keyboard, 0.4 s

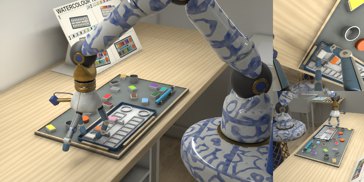R -142 681 1156, 1 100 0, 45 0 89, 96, tips 0 -112 126, 24 14 147, -25 14 146. Base. Camera 716, 0 42 91, 100 0 0

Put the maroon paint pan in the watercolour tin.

> d8 r26 w32 q12
